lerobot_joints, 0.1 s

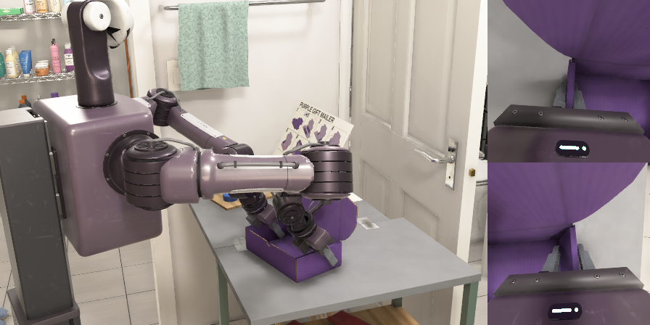R joints 89 31 -113 101 -51 -37 151, 562 -99 32, 57 1 -82, 2 -100 0, 34. L joints 87 32 -112 100 -53 -38 153, 556 111 19, 56 2 -83, 3 -100 0, 10. Torso joints 718. Base. Camera -249 -1076 716, 48 82 -32, 85 -52 -4
{"right_j1.pos": 88.7, "right_j2.pos": 31.4, "right_j3.pos": -112.6, "right_j4.pos": 100.9, "right_j5.pos": -51.0, "right_j6.pos": -37.1, "right_j7.pos": 151.2, "right_grip.pos": 31, "left_j1.pos": 86.6, "left_j2.pos": 32.0, "left_j3.pos": -111.8, "left_j4.pos": 100.5, "left_j5.pos": -52.6, "left_j6.pos": -38.3, "left_j7.pos": 153.3, "left_grip.pos": 9, "t1.pos": 717.8, "forward.pos": 0.0, "left.pos": 0.0, "turn_left.pos": 0.0}

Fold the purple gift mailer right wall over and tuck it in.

{"right_j1.pos": 88.9, "right_j2.pos": 32.7, "right_j3.pos": -113.1, "right_j4.pos": 101.3, "right_j5.pos": -49.4, "right_j6.pos": -36.5, "right_j7.pos": 148.9, "right_grip.pos": 28, "left_j1.pos": 85.8, "left_j2.pos": 31.8, "left_j3.pos": -112.8, "left_j4.pos": 100.0, "left_j5.pos": -50.4, "left_j6.pos": -39.8, "left_j7.pos": 152.5, "left_grip.pos": 8, "t1.pos": 717.2, "forward.pos": 0.0, "left.pos": -0.1, "turn_left.pos": 0.0}
